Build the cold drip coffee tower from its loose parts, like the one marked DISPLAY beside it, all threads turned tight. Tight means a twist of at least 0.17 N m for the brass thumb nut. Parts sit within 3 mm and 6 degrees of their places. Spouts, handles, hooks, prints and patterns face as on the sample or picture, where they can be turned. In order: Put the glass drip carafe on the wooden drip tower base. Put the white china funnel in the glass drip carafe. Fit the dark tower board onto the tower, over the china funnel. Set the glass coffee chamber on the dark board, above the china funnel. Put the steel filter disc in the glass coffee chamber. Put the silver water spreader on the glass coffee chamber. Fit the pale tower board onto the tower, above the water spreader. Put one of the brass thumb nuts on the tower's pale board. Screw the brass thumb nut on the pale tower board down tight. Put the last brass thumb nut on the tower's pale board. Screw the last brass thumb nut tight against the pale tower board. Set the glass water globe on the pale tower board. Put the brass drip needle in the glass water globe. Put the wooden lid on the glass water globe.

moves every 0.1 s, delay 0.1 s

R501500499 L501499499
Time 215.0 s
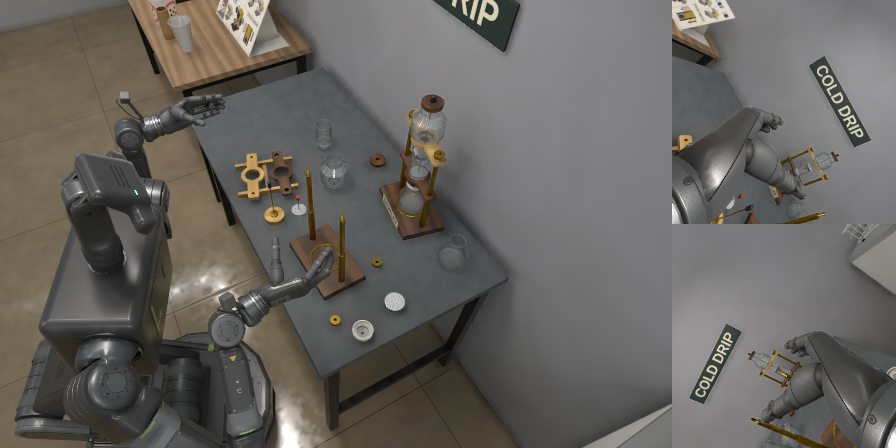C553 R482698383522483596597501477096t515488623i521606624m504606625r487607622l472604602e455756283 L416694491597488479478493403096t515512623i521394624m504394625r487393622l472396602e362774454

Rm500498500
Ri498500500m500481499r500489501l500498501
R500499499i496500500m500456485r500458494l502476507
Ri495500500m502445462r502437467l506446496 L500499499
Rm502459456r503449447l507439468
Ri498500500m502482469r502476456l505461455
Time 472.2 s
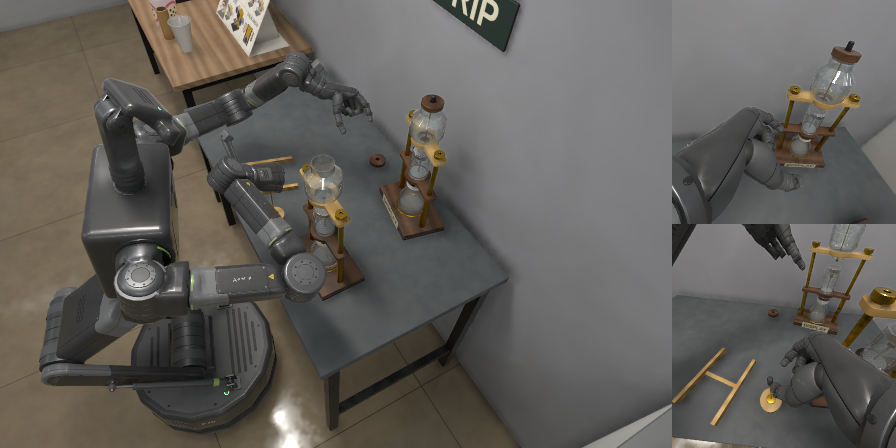C553 R453735467486585550596500527017t515525624i515569625m506543574r490540566l479539560e481719376 L515710496539570441416500445052t515499625i515408625m506457574r490460566l479461559e420727535

R497516506
R497517507
R497517506
R498514505
R498511503
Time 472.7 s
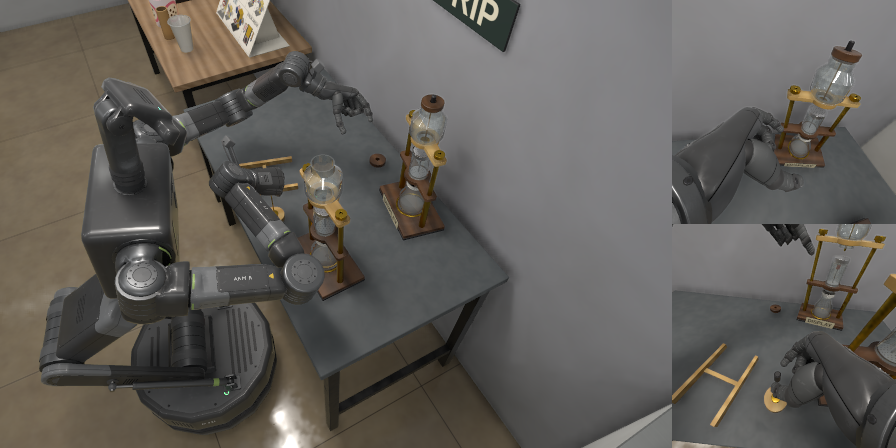C553 R452743470486585550596500527017t515525624i515569625m506543574r490540566l479539560e479724378 L515710496539570441416500445052t515499625i515408625m506457574r490460566l479461559e420727535

R499505502
R499501500
hold
Rt500502500i500499500
Rt500505500i500496500
hold
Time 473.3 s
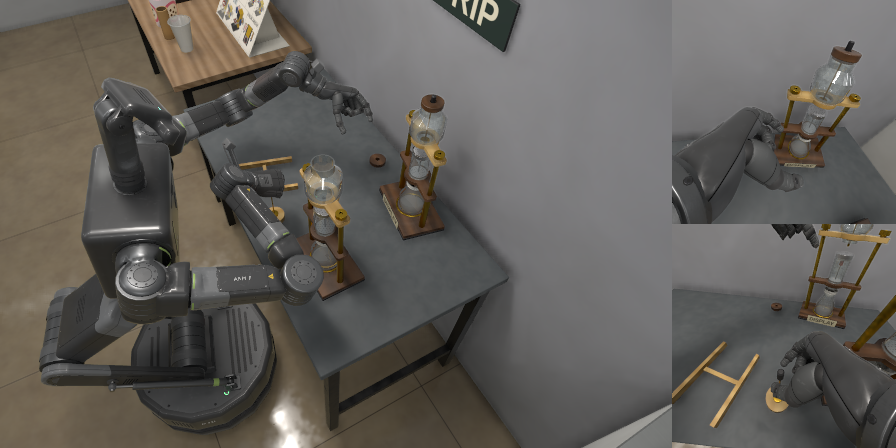C553 R452745471486585550596500527016t515526624i515569625m506543574r490540566l479539560e479726379 L515710496539570441416500445052t515499625i515408625m506457574r490460566l479461559e420727535

Rt500505500i500496500
Rt500504500i500496500
Rt500504500i500496500
Rt499504500i500496500
Rt499504500i500496500
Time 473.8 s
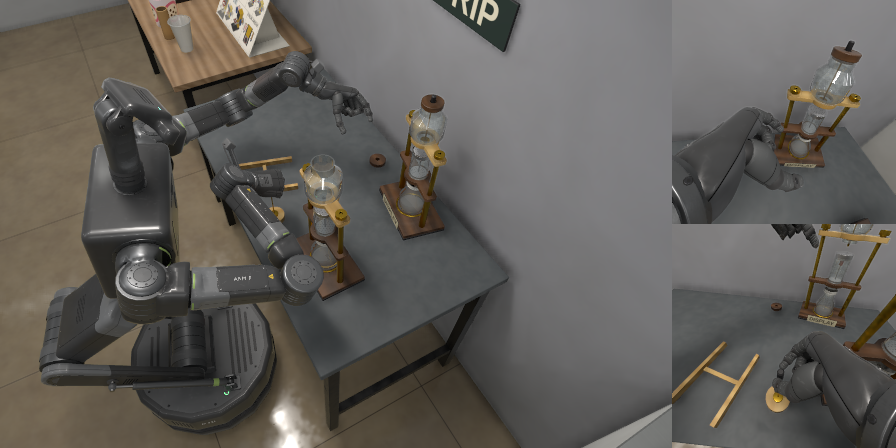C553 R452745471486585550596500527005t516533624i516563625m506543574r490540566l479539560e479726378 L515710496539570441416500445052t515499625i515408625m506457574r490460566l479461559e420727535

Rt499504500i500496500
Rt500504500i500495500
Rt500501500i500499500
Rt501505498i501495498m500500498r500500499l500500499
Rt501507497i501493497m500500497r500500497l500500497
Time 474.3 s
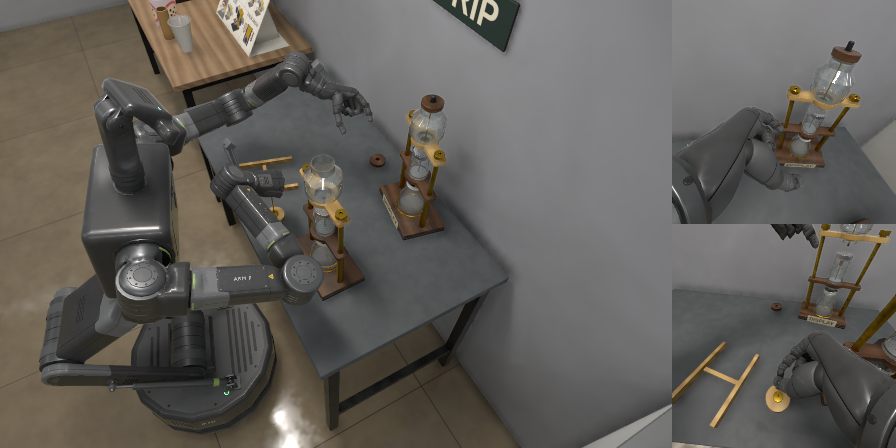C553 R452745471486585550596500527001t515535625i516559626m506543574r490540566l479539560e479726379 L515710496539570441416500445052t515499625i515408625m506457574r490460566l479461559e420727535

Rt501509498i501492498m500500497l501500497
Rt501508498m500500497r500500497
Rm500500497r500500497l501501498
Rm500500497l500500498
Rm500500497r500500497l500500498
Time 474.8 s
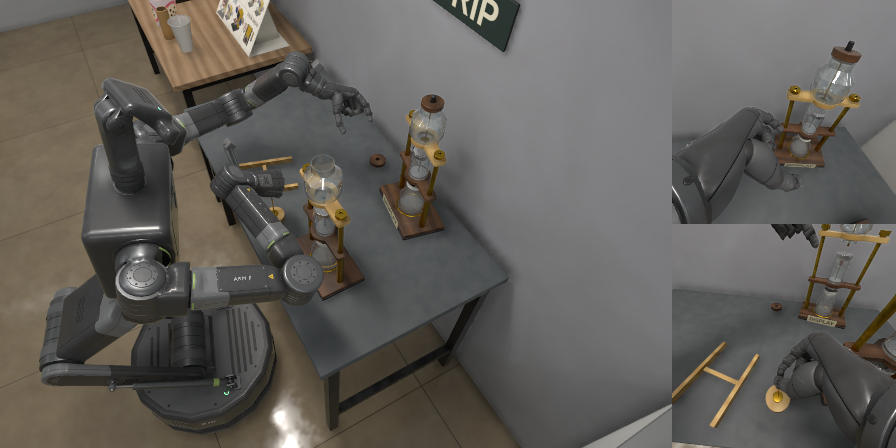C553 R452745471486585550596500527000t515536624i516559626m506544569r490540561l479540555e479726379 L515710496539570441416500445052t515499625i515408625m506457574r490460566l479461559e420727535

R499496499m500500497l500500498
R499490499
R500481499m500500497r500501498l500501498
R500473499
R502464498e504473504
R505456497m500501499r500502499l500501500e508452498
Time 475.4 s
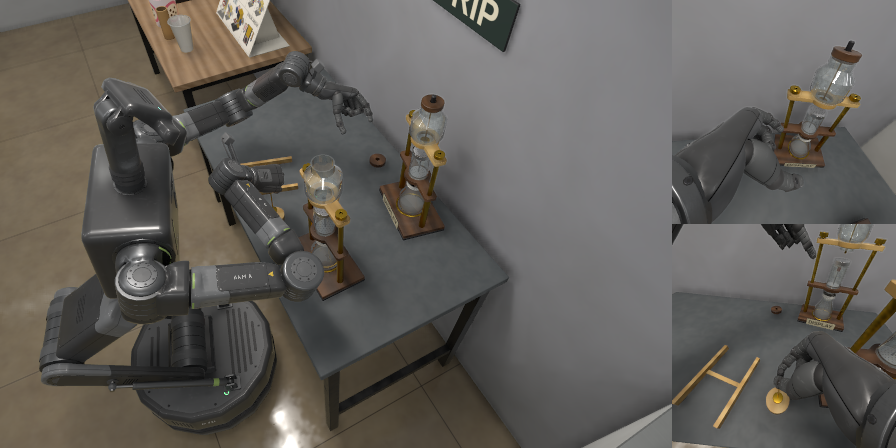C553 R452739471486585550596500527000t515536624i516559626m506544565r490541558l478540553e479723380 L515710496539570441416500445052t515499625i515408625m506457574r490460566l479461559e420727535

R508450497e508441493
R510447496e505444490
R511444495e501447488
R512443494e498454489
R513442493e496459489
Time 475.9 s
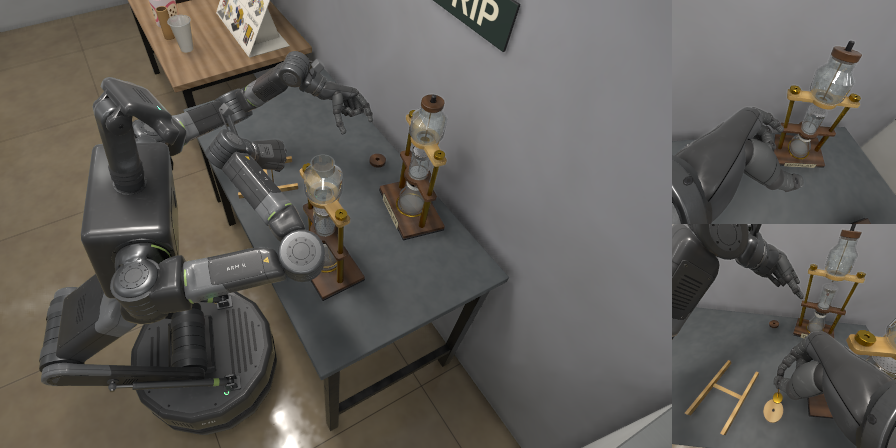C553 R456715470486585550596500527001t515536624i516559626m506545564r490542557l478541552e482697377 L515710496539570441416500445052t515499625i515408625m506457574r490460566l479461559e419727535

R514443492e494458485
R515443491e493462485
R516442489
R517443487e491471487
R519444484e489468483
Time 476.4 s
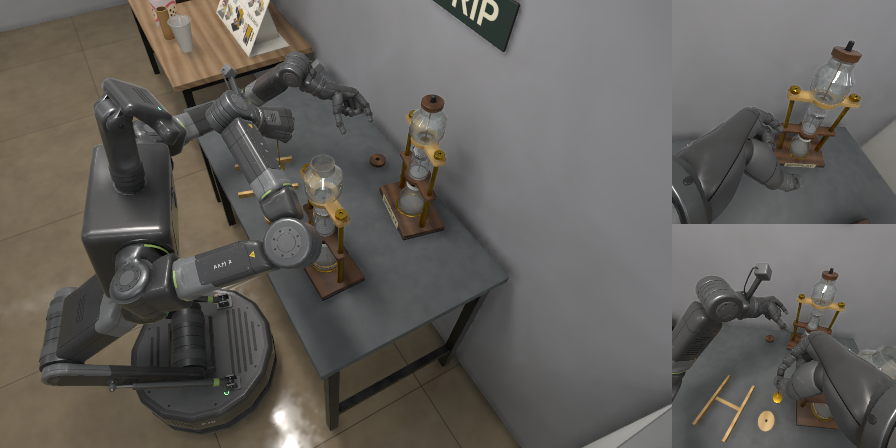C553 R464687466486585550596500527001t515536624i516559626m506545564r490543557l478541552e479678371 L515710496539570441416500445052t515499625i515408625m506457574r490460566l479461559e420727535

R519446482e488469482
R519447479501500499500e489475486
R519449477
R520450474
R520452471
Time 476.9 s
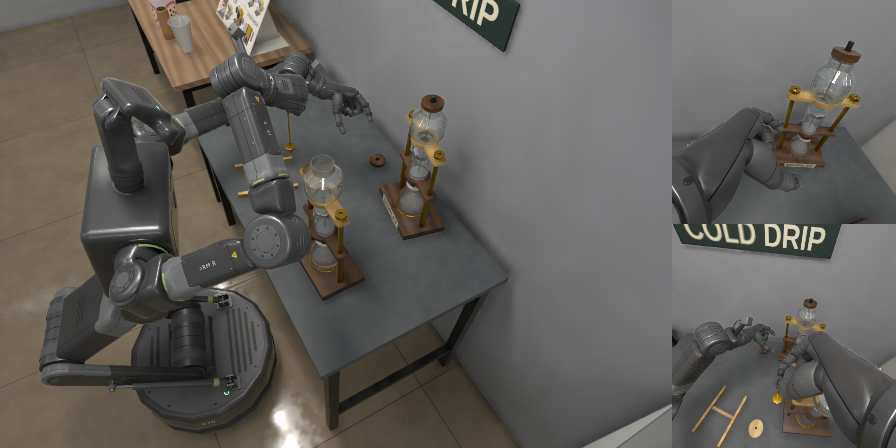C553 R473660458486585551596500527001t515536624i516559626m506545564r490543557l478541552e474664363 L515710496539570441416500445052t515499625i515408625m506457574r490460566l479461559e419727535

R520453468
R520457465
R521465462
R522476461
R521492463
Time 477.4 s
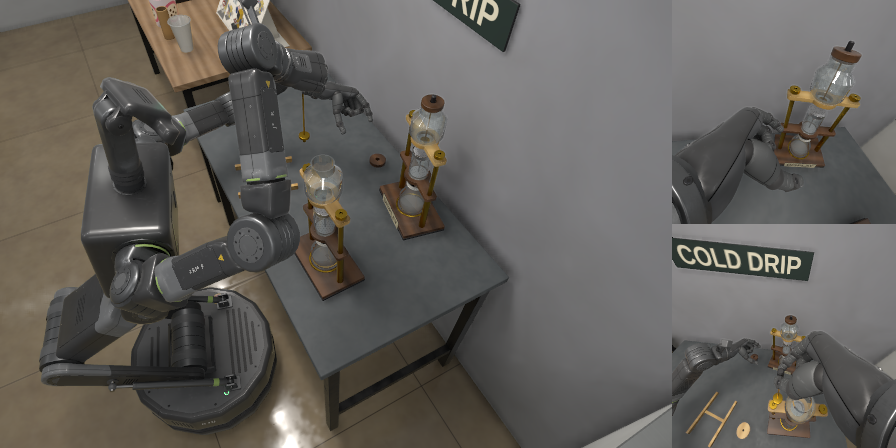C553 R484638442486585551596500527001t515536624i516559626m506545564r490543557l478541552e469657358 L515709496539570441416500445052t515499625i515408625m506457574r490460566l479461559e419727535

R518505470
R513510479
R507508488
hold
hold
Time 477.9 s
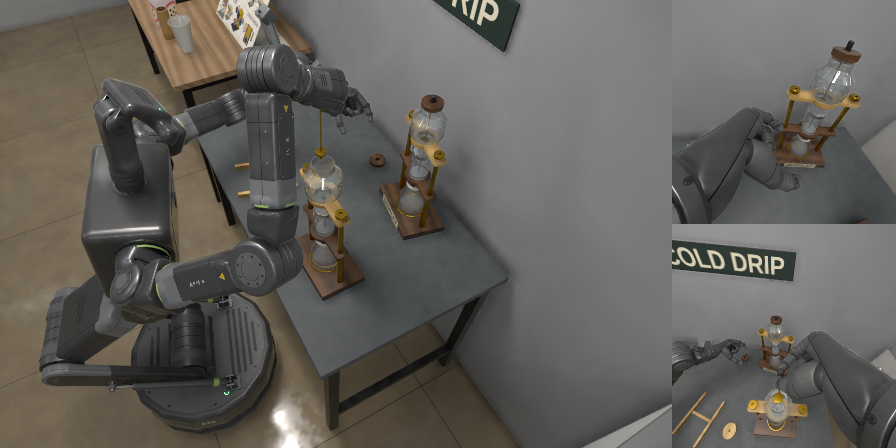C553 R492639429486585551596499527001t515536624i516559626m506545564r490543557l478541552e471661349 L515710496539571441416500445052t515499625i515408625m506457574r490460566l479461559e419727535

hold
R499499499
hold
R500502498500500499500
R500505499500500498500e500502494
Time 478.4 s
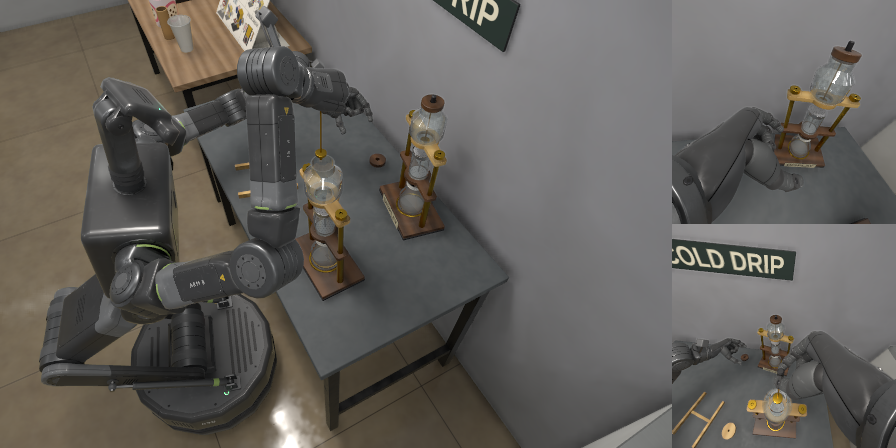C553 R493639429486585551596499527001t515536624i516559626m506545564r490543557l478541552e471661349 L515710496539570441416500445052t515499625i515408625m506457574r490460566l479461559e419727535

R499509499e502506492
R499513498
R499519498
R499525498
R499528499
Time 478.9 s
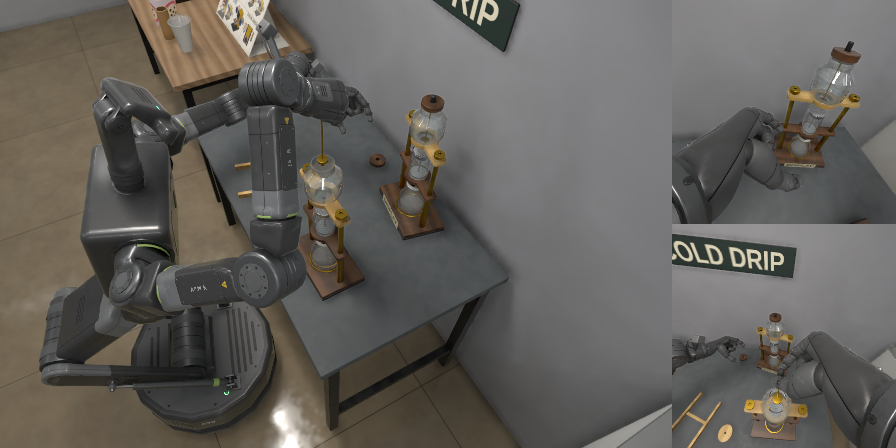C553 R493645429488585551596498527001t515536624i516559626m506545564r490543557l478541552e472665345 L515709496539570441416500445052t515499625i515408625m506457574r490460566l479461559e419727535

R499528499
R499528499
R499528498
R499528498
R499528499
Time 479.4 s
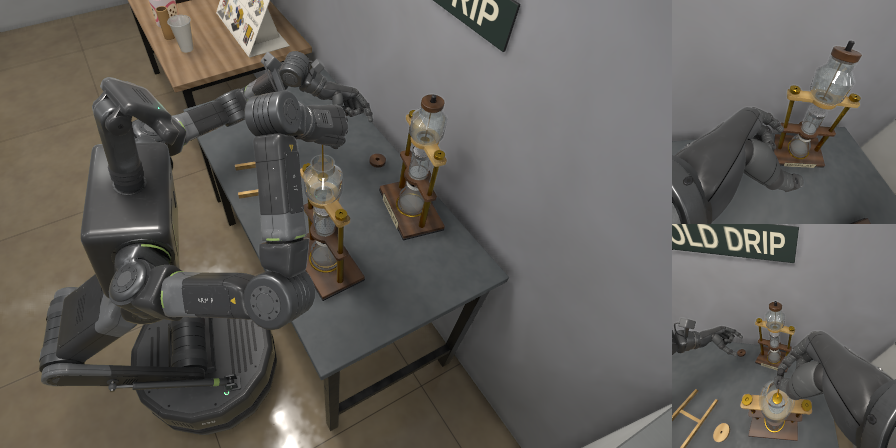C553 R493660429488585551596498527001t515536624i516559626m506545564r490543557l478541552e476675340 L515710496539570441416500445052t515499625i515408625m506457574r490460566l479461559e419727535

R499524499
R499517499e500508492
R498508499e499503494
R498502499e500501499
hold
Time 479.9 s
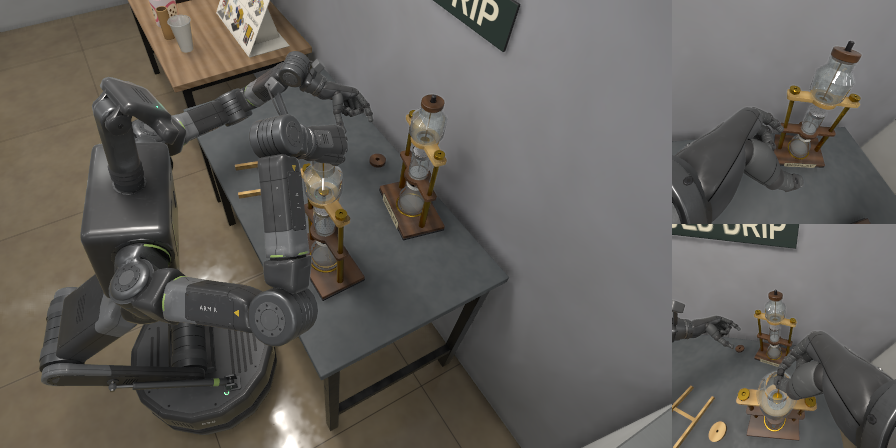C553 R493671429488585551596498527001t515536624i516559626m506545564r490543557l478541552e477681336 L515709496539570441416500445052t515499625i515408625m506457574r490460566l479461559e419727535

hold
hold
hold
hold
R498499499
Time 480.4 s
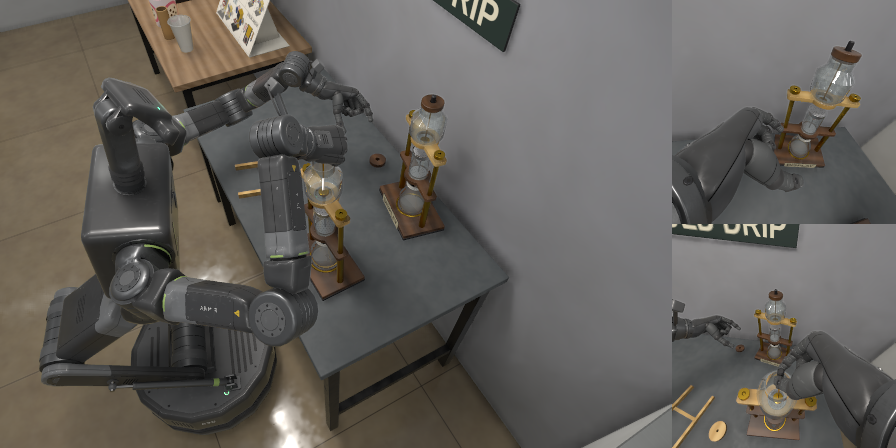C553 R493671429488585551596498527001t515536624i516559626m506545564r490543557l478541552e477681336 L515709496539570441416500445052t515499625i515408625m506457574r490460566l479461559e419727535

hold
hold
R500500500
R500501501
R500503501
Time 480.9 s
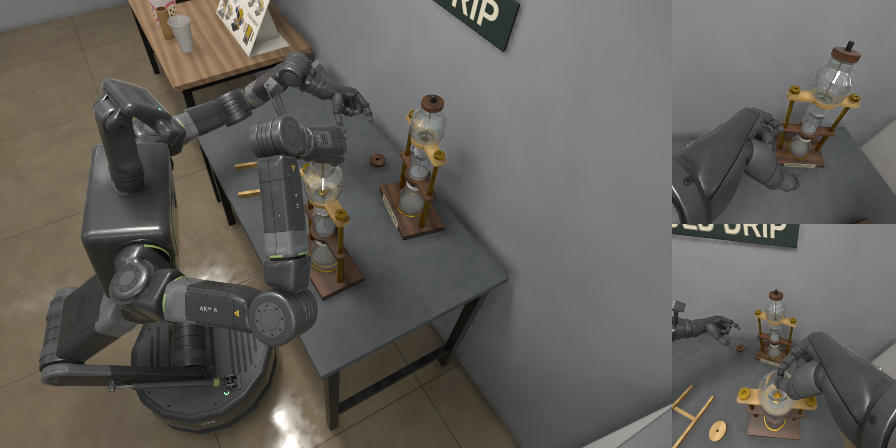C553 R493671429488585551596498527001t515536624i516559626m506545564r490543557l478541552e477681336 L515710496539570441416500445052t515499625i515408625m506457574r490460566l479461559e419727535

R499503500
R499502499
R499501499
hold
hold
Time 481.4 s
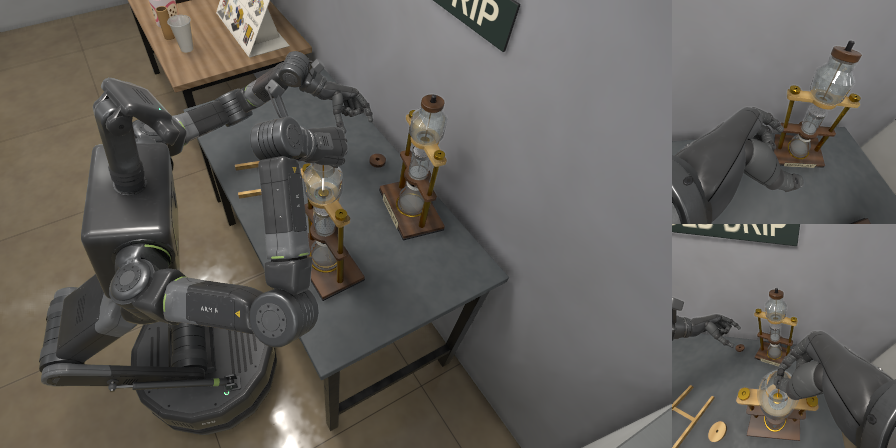C553 R493673429488585551596498527001t515536624i516559626m506545564r490543557l478541552e477682336 L515710496539570441416500445052t515499625i515408625m506457574r490460566l479461559e419727535

hold
R498501499
R498503498
R499505498
R499505498
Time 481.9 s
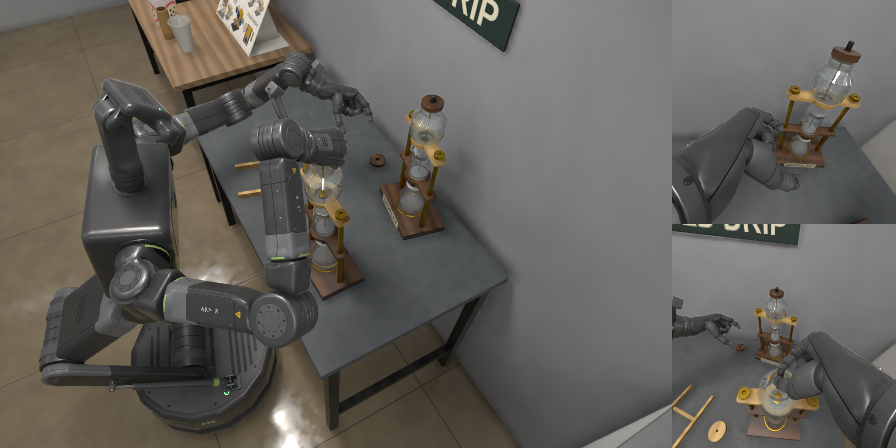C553 R493674429488585551596498527001t515536624i516559626m506545564r490543557l478541552e477683336 L515710496539570441416500445052t515499625i515408625m506457574r490460566l479461559e419727535

R499505498
R499504498t501505499i501494498
R499502499t500502499i500498499
Rt500499500i500501500
Rt500499500i500502500
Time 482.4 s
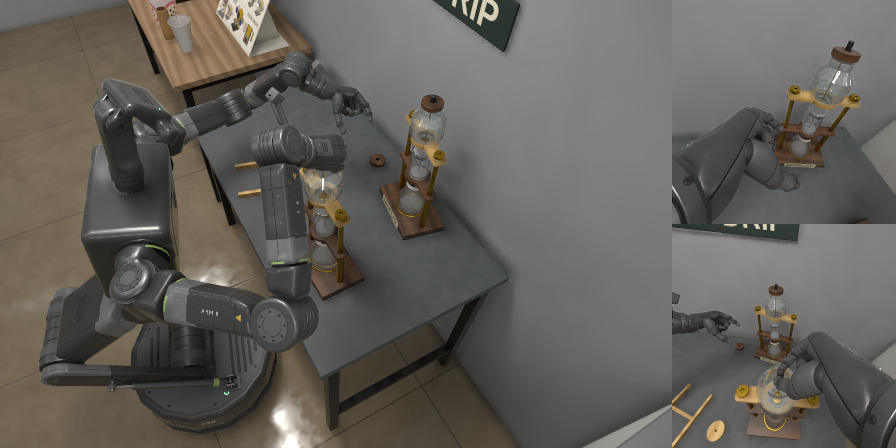C553 R493676429488585551596498527001t515536625i516559626m506545564r490543557l478541552e477684335 L515710496539571441416500445052t515499625i515408625m506457574r490460566l479461559e419727535

Rt500498500i500502500
R499499499t500498500i500502500
Rt500495500i499505500m500500502r500499501l500499501
Rt500495500m500499505r500499502l501498503
Rm500500504r500497504l500499502
Ri500501500m500499506r500499506l500500502
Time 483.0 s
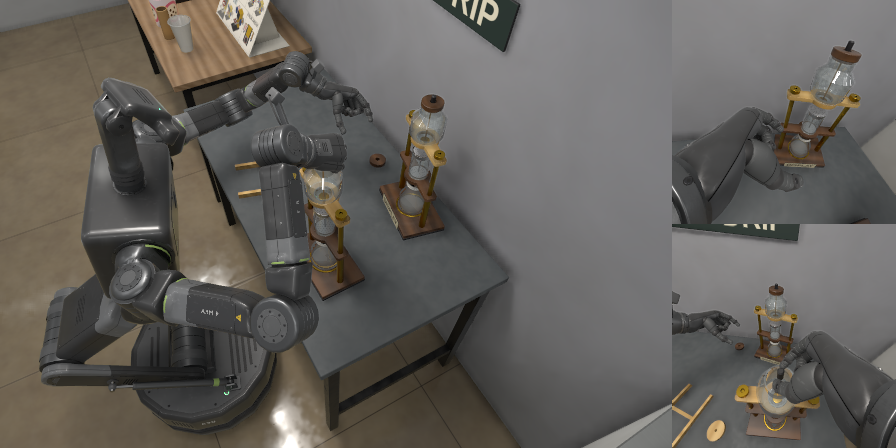C553 R493676429488585551596498527010t515530625i515565626m507544567r490541559l478540554e477684335 L515710496539570441416500445052t515499625i515408625m506457574r490460566l479461559e419727535

Rm500499505l500500502
Ri500499500
Rm500500502r500500502l500500502
Rm500500502r500500502l500500502
hold
Rl501499502
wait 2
R500494495 L500504503500499500500
